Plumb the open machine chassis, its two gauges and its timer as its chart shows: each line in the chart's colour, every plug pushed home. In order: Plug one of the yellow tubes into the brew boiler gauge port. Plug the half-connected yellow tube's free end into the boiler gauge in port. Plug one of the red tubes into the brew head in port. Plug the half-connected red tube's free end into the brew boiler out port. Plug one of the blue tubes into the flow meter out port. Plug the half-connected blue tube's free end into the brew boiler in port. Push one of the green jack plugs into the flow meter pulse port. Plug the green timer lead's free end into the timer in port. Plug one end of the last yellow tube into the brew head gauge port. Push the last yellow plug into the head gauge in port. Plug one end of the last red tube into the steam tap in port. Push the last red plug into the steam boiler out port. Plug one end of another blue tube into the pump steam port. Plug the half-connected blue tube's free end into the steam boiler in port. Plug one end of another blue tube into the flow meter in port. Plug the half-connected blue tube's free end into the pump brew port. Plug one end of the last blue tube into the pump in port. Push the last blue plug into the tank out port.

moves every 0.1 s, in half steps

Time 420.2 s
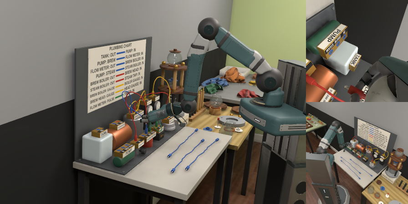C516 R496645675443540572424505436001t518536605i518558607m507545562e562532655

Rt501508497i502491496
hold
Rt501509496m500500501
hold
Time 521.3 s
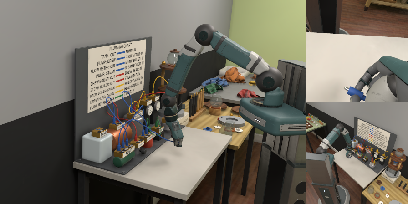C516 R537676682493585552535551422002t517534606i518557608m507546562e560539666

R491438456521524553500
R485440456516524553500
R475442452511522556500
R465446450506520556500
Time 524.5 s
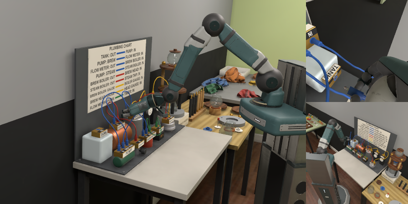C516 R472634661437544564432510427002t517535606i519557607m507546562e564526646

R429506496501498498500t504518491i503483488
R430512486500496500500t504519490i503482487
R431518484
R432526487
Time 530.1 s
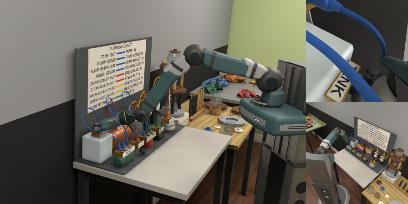C516 R441654664432535565432503427000t517537605i519558608m507545562e547560648

Rt501507496i501492496
Rt500499500i500501500
Rt500497500i499503500
Rt500496500i500505500
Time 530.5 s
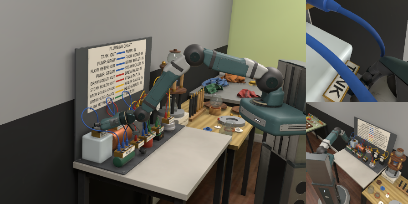C516 R441653663432535565432502427004t517534606i518560608m507545562e547560647

Rt500491501i499509499m500499505
Rt500491502i499507500m500499506
Rt500495501i499503500m500500506
Rt500500499m499500506
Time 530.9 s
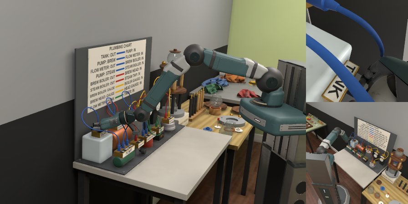C516 R440653663432535565432502427016t517525607i517567608m507544569e547560647

Rt500502499m499500506
R503500499
R510498491500498500500m500500502
R519494484
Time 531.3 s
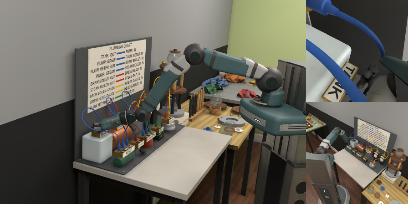C516 R442653662432535564432503426014t517527606i517567608m506543574e548559647

R527484480500498500500
R533474481501498498500
R538464485501498496500
R541458488500498496500
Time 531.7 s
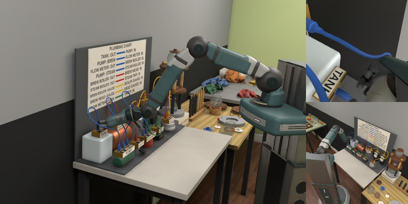C516 R449647659431536563434504425013t517527606i517567608m506543574e550551645

R548454493500500496500
R553454497500500496500
R558458505500500496500
R563462509500502496500
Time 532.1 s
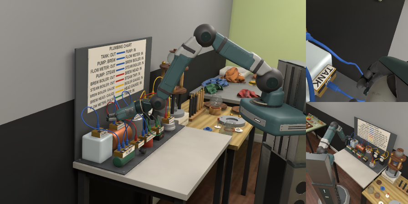C516 R460638658432538563434505425013t517527606i517567608m506543574e556538645

R570472514500502496500
R576480514500504496500
R583494508
R586504499
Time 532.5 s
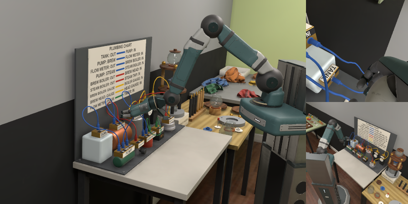C516 R477635659434540564433507426013t517527606i517567608m506543574e563528645

R595516487500498500500
R600526478500496500500
R602536475500496500500
R597544477500496500500
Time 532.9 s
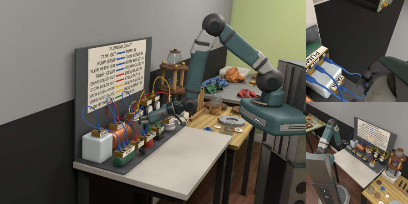C516 R497641654432540562435506425013t517527606i517567608m506543574e564526644

R591550481503496499500
R586552483503496499500
R571546487500496500500
R557536490
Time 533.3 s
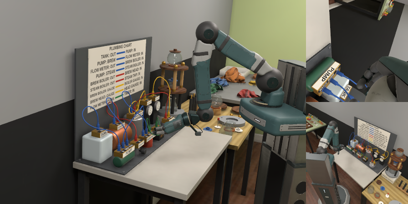C516 R513651651431540560437507423013t517527606i517567608m506543574e558535642

R539526493
R526516495
R513508499
hold
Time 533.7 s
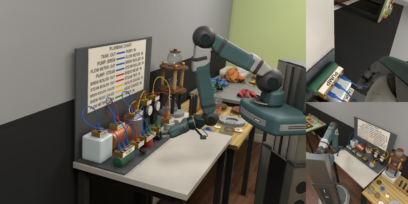C516 R518653650430540560437507422013t517527606i517567608m506543574e555540642

hold
R500500500
hold
hold
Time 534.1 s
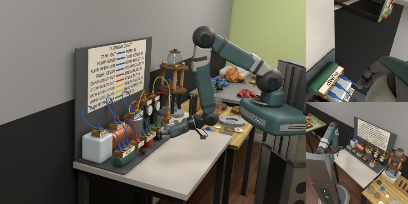C516 R518654650430540560437507423013t517527606i517567608m506543574e555540642

hold
hold
hold
hold
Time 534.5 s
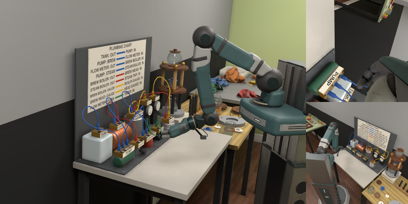C516 R518654650430540560437507423013t517527606i517567608m506543574e555540642

done
